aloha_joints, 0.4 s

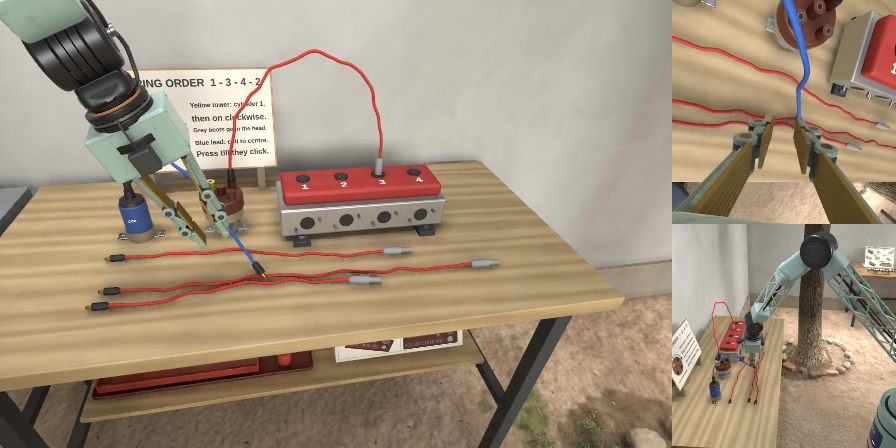R joints 21 43 105 -42 25 9, 771 -393 132, 9 -34 -94, 11 -93 35, 33. Torso joints 157. Base. Camera 149 -496 569, 80 -17 -58, -19 -98 3
[0.373, 0.758, 1.832, -0.735, 0.439, 0.159, 0.19, 0.157, 0.000, 0.000, 0.000]

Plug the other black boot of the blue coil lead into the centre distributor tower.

[0.492, 0.788, 1.780, -0.422, 0.414, -0.472, 0.19, 0.157, 0.000, 0.000, 0.000]
